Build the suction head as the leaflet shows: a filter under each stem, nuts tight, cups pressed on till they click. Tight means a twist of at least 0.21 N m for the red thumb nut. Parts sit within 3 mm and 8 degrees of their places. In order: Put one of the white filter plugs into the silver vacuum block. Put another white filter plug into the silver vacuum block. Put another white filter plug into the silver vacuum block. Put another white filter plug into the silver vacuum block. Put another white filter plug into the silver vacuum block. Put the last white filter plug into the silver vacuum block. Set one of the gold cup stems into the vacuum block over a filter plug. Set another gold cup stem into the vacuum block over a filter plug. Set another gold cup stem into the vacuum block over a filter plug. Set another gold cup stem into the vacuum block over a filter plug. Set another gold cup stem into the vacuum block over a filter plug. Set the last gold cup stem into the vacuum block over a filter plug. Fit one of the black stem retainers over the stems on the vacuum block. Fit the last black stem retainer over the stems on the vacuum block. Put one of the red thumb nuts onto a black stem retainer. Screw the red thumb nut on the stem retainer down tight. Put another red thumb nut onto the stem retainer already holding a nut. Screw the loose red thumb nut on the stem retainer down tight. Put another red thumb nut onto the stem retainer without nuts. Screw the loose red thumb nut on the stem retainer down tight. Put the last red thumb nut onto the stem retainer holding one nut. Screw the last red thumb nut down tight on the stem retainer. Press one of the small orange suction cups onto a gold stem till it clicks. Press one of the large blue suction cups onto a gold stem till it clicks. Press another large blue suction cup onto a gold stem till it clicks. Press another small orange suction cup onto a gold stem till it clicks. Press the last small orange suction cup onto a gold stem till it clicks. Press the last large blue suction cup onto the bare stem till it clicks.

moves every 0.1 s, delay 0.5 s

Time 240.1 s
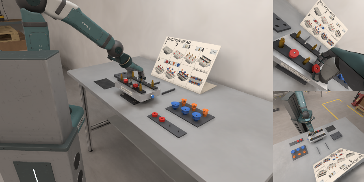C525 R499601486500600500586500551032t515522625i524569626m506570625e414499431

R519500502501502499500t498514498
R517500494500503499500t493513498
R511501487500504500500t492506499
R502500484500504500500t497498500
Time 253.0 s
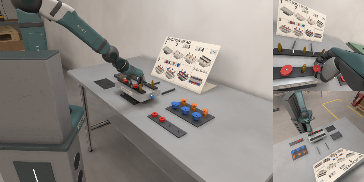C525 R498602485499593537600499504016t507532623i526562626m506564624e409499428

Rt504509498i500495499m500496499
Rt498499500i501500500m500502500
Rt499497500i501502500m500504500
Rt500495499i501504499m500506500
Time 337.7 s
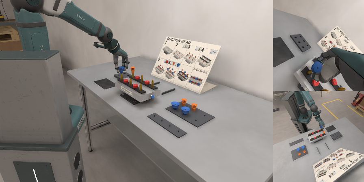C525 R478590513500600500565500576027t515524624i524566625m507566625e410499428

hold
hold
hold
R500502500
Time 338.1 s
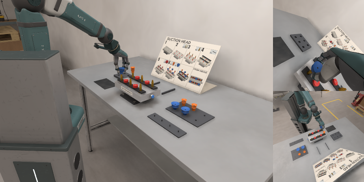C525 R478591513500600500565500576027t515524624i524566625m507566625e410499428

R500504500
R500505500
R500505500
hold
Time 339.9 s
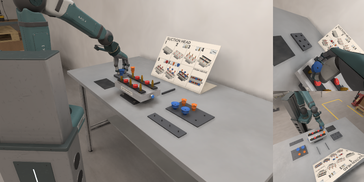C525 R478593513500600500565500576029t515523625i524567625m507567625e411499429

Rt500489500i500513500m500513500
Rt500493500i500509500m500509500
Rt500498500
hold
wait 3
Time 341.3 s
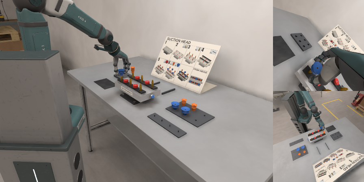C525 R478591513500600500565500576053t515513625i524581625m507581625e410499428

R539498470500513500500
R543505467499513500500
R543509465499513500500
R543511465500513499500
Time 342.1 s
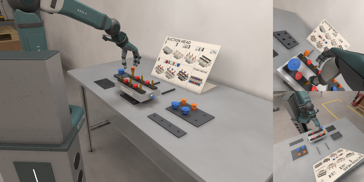C525 R496581499499600500580500560053t515513625i524581625m507581625e409499428

R543513464500511499500
R543512465500510499500
R542513465500510499500
R541514465500509499500
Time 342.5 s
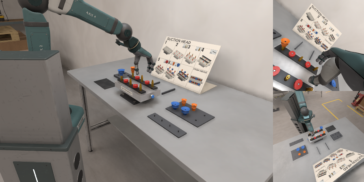C525 R513585486499600500589501545053t515513625i524581625m507581625e417499433

R541516465500509499500
R541519465500508500500
R539522467500508500500
R535526470500507499500
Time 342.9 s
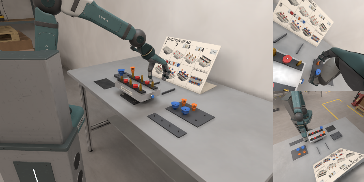C525 R530591472499600500595501530053t515513625i524581625m507581625e429501435

R530530474500505499500
R519530483499503499500
R509526492
R502515496
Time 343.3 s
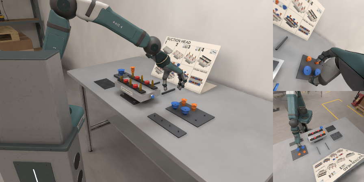C525 R547597459499600500598501518053t515513625i524581625m507581625e444506435

R500506498
hold
hold
hold
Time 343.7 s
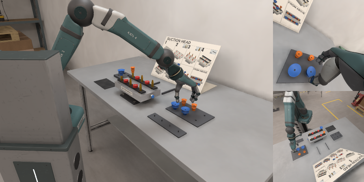C525 R557609451499600500599501512053t515513625i524581625m507581625e455511435

R500510500
R500519500
R500521501
R499517501
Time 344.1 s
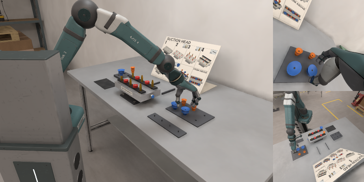C525 R557612450500600500599500512053t515513625i524581625m507581625e455511435

R499509500
R500503500
hold
hold
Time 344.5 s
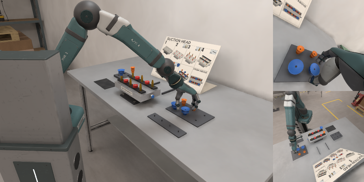C525 R557618450500600500599500512053t515513625i524581625m507581625e458513435

R500500500t500506500i500495500m500495500
hold
Rt500506500i500495500m500495500
Rt500505500i500495500m500495500
Rt500504500i500495500m500495500
Rt500504500i500495500m500495500
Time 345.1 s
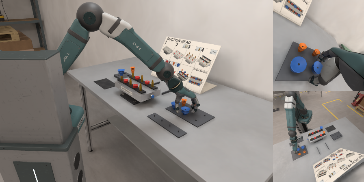C525 R557620450500600500599500512053t515513625i524581625m507581625e459514435

Rt500505500i500496500m500495500
Rt500505500i500496500m500495500
Rt500505500i500496500m500495500
Rt500503499i500499500m500498499
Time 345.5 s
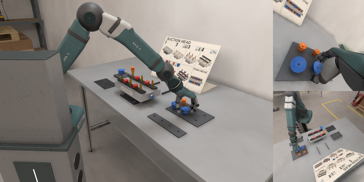C525 R557620450500600500599500512039t515520625i524574625m507574625e459514435

Rt501511497i499497499m499496498
Rt501518495i499493498m499493497
Rt501519495i499492498m499491497
Ri499491498m500490497
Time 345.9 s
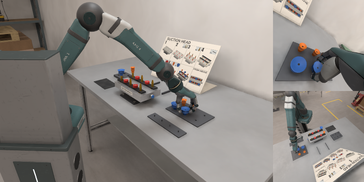C525 R557620450500600500599500512030t515524625i524569625m507569626e459514435

hold
hold
R500491500
R499481501
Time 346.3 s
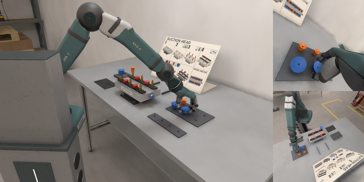C525 R557620450500600500599500512027t515526624i524569625m506568625e459514435

R495470505500499500500
R490464512500498500500
R481463521500495500500
R474466529500493500500
R469470535500492501500
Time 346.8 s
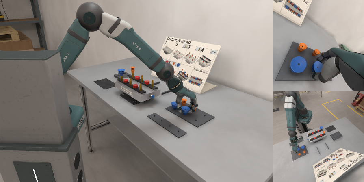C525 R557618450500600500599500512027t515526624i524568625m506568625e457513435

R467473538500491501500
R466475539500491501500
R465477540500490500500
R464479542500490500500
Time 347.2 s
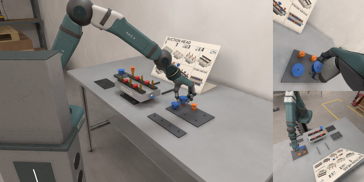C525 R552603456501600500599499517027t515526624i524568625m506568625e446507436

R464479542500489501500
R464480543500489501500
R464482543500489501500
R462486544500488501500
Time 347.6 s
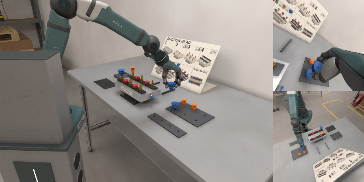C525 R538592471500600500596500529027t515526624i524568625m506568625e433502437

R462492543500488501500
R467506538501489500500
R474519531501492500500
R485523520501495501500
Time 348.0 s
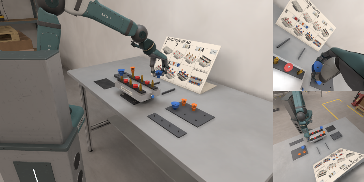C525 R524584488500600500590500544027t515526624i524568625m506568625e423500436

R493520509500498501500
R497512503
hold
hold
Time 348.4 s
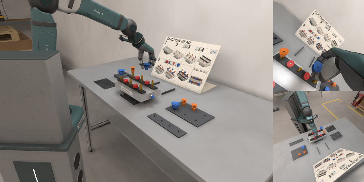C525 R510583503501600500582499558027t515526624i524568625m506568625e420500436

hold
hold
R500501500
R500502500
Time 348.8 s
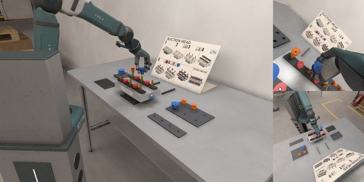C525 R507590506500600500580500560027t515526624i524568625m506568625e422500438

R500503500
R500504500
R500504500
R500503500
R499502500
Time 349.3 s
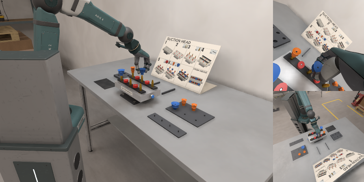C525 R507590506500600500580500560027t515526624i524568625m506568625e422500438

hold
hold
hold
R500502500
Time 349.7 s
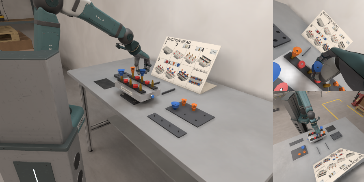C525 R507591506500600500580500560027t515526624i524568625m506568625e423500438

R501504500
R501505500
R500505500
hold
hold
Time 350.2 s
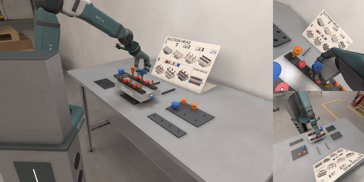C525 R507592506500600500580500560027t515526624i524568625m506568625e423500438

R500501500
R500500500
R500499500
hold
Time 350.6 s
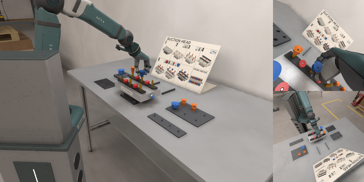C525 R507593506500600500580500560027t515526624i524568625m506568625e424501439

R500499500
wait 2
Rt500509498i499496499m500495498
Rt500501500i500499500m500499500
Rt500498500i500502500m500502500
Rt500496500i500504500m500504500
Rt500490500i500511500m500511500
Rt500489500i500511500m500512500
Rt500492500i500507500m500508500
Rt500497500
hold
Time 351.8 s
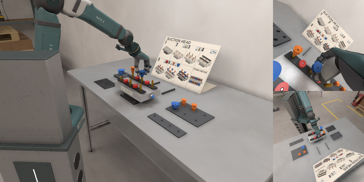C525 R507593506500600500580500560032t515523624i524570625m506570626e423501439

hold
hold
hold
R500491500t500506500i500495500m500494500
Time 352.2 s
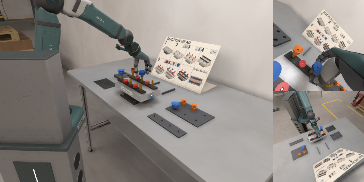C525 R507593506500600500580500560053t515513625i524580625m507581626e423501439

R500481500
R500476499i500495500m500494500
R503477498500501500500t500503500i500498500m500498500
R516484489500504500500t501509499i499496500m500496499
R530492479500508500500t500503499i500498499m500498499
R540503471500510500500t500499500i500499500m500500499
R544510468500511500500i500501500m500501500
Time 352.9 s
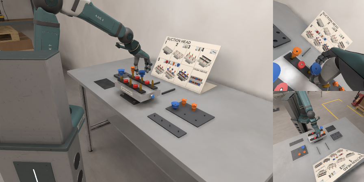C525 R507588506500600500580500560044t515518625i524576625m507576626e421500437

R545515466500511500500
R545517465500511499500
R545518465500510499500
R545519465500509499500
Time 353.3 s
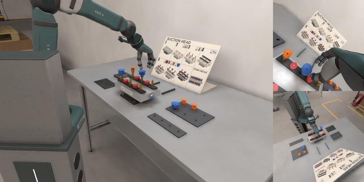C525 R515582501500600500584500554035t516523624i524573625m506573625e424500437

R544520466500509499500
R544520466500509499500
R544521466500508500500
R543522466500508500500
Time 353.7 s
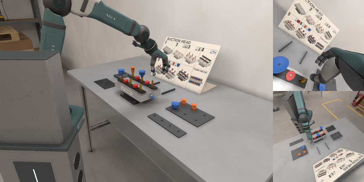C525 R533588487500600500592500540039t515520624i524574625m507574625e435503440

R542524467500507499500
R538525470500506499500
R527526478500504499500
R515524487500502499500
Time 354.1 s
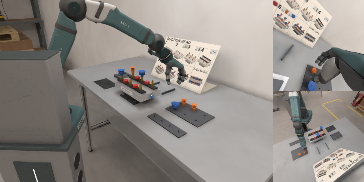C525 R551596474500600500596500527039t515520624i524574625m507574625e449509440

R506514494500501499500
R502505497
hold
hold
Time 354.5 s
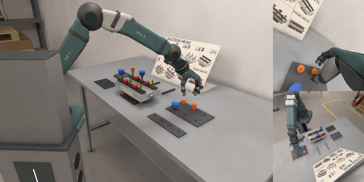C525 R568606462499600500598501518039t515520624i524574625m507574625e463517439

R500500500
hold
hold
R500510500
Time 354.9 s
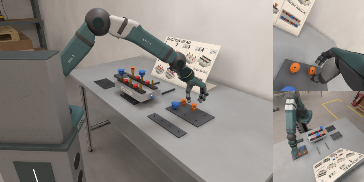C525 R570612460500600500599500516039t515520624i524574625m507574625e465519439

R500519501
R500521501
R500516500
R500509500
hold
R500500500
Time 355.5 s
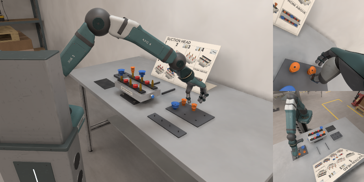C525 R570614460500600500599500516039t515520624i524574625m507574625e466520439

hold
Rt500506500i500496500m500496500
hold
Ri500496500m500496500
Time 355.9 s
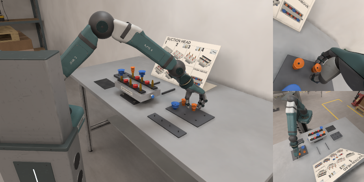C525 R570620460500600500599500516039t515520624i524574625m507574625e468522439

Rt500504500i500496500m500496500
Rt500504500i500496500m500496500
Rt500504500i500496500m500496500
Rt500504500i500496500m500496500
Rt500504500i500496500m500496500
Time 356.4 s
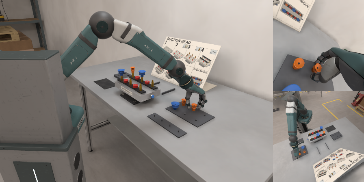C525 R570620460500600500599500516030t515525624i524570625m506570625e468521439

Rt500502500i500495500m500496500
Rt500503499i500499500m500499500
Rt500511497i499497499m500497499
Rt501518494i499494497m499494497
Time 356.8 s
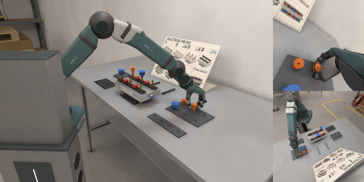C525 R570620460500600500599500516021t516529624i524566625m506565625e468521439

Rt501518494i499492497m499492496
Rt501517494i499491497m500491496
hold
Rm500492497
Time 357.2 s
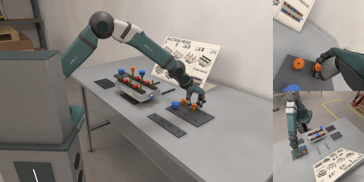C525 R570620460500600500599500516018t516530625i524563626m507563625e468521439

hold
R500498500
R500491500
R499482501
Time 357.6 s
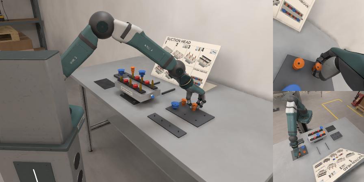C525 R570620460500600500599500516015t516533624i524563625m506563625e468521439

R493472503500499500500
R485467506500498500500
R473466511500497500500
R463469516500496500500
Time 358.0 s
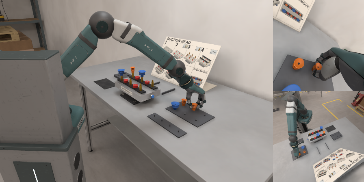C525 R570619460500600500599500516015t516533624i524563625m506563625e468521439

R457472519500495501500
R454475521500494501500
R453478521500494501500
R452480522500493501500
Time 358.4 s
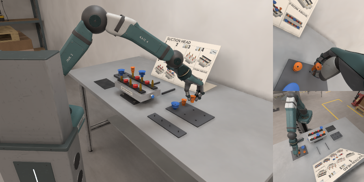C525 R564606462501600500598499519015t516533624i524563625m506563625e459514439

R452481522500493501500
R451482522500492501500
R451482523500492501500
R451482523500491501500
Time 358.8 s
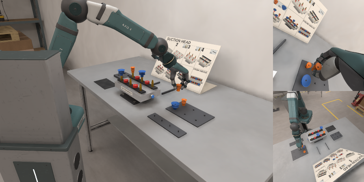C525 R546595470501600500596499527015t516533624i524563625m506563625e441505438

R451483524500490501500
R450485524500490501500
R449489524500489501500
R450494524500489501500
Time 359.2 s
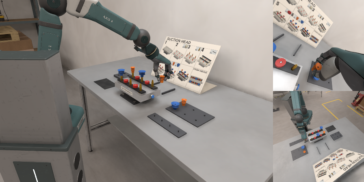C525 R526587479501600500593499537015t516533624i524563625m506563625e424500435

R456507521500490501500
R466519518500492501500
R480523512500495501500
R491520506
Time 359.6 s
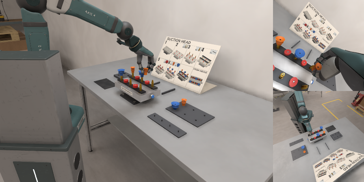C525 R506581488501600500586499550015t516533624i524563625m506563625e410499429

R497512503
hold
hold
hold
